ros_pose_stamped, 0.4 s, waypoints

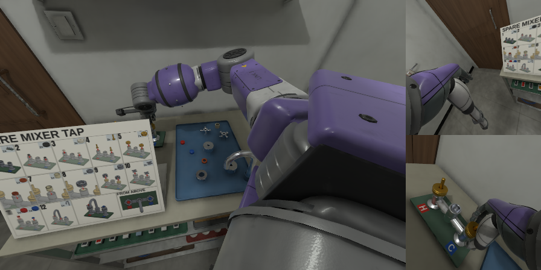R 580 -367 89, -1 -1 -100, 82 -57 0, 45, tips 15 17 124, 24 77 125, 6 77 125, -10 40 65. L 401 291 319, 0 0 -100, -100 0 0, 96, tips 15 12 123, 21 -106 124, 4 -106 125, -13 -107 122. Base. Head -60 43. Camera 123 -72 484, 37 -64 -68, -86 -51 0
right_pose: {position: {x: 0.5795, y: -0.3671, z: 0.0893}, orientation: {x: 0.885, y: 0.465, z: -0.005, w: 0.003}}
right_gripper: {position: 0.0452}
right_thumb: {thumb_x: 0.0146, thumb_y: 0.0168, thumb_z: 0.1242}
right_index: {index_x: 0.0241, index_y: 0.0769, index_z: 0.1252}
right_middle: {middle_x: 0.0059, middle_y: 0.0772, middle_z: 0.1249}
right_ring: {ring_x: -0.0099, ring_y: 0.0402, ring_z: 0.0654}
left_pose: {position: {x: 0.4011, y: 0.2908, z: 0.3193}, orientation: {x: 0.707, y: -0.707, z: 0.002, w: 0.001}}
left_gripper: {position: 0.0960}
left_thumb: {thumb_x: 0.0151, thumb_y: 0.0120, thumb_z: 0.1231}
left_index: {index_x: 0.0211, index_y: -0.1057, index_z: 0.1242}
left_middle: {middle_x: 0.0040, middle_y: -0.1062, middle_z: 0.1253}
left_ring: {ring_x: -0.0125, ring_y: -0.1069, ring_z: 0.1215}
base: {forward: 0.0000, left: 0.0000, turn_left: 0.000}
head: {pan: -1.039, tilt: 0.742}

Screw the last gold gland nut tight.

right_pose: {position: {x: 0.5790, y: -0.3679, z: 0.0891}, orientation: {x: 0.667, y: 0.745, z: -0.002, w: -0.002}}
right_gripper: {position: 0.0453}
right_thumb: {thumb_x: 0.0143, thumb_y: 0.0173, thumb_z: 0.1242}
right_index: {index_x: 0.0241, index_y: 0.0771, index_z: 0.1251}
right_middle: {middle_x: 0.0058, middle_y: 0.0774, middle_z: 0.1247}
right_ring: {ring_x: -0.0099, ring_y: 0.0399, ring_z: 0.0651}
left_pose: {position: {x: 0.4015, y: 0.2909, z: 0.3194}, orientation: {x: 0.707, y: -0.707, z: 0.002, w: 0.000}}
head: {pan: -1.037, tilt: 0.742}
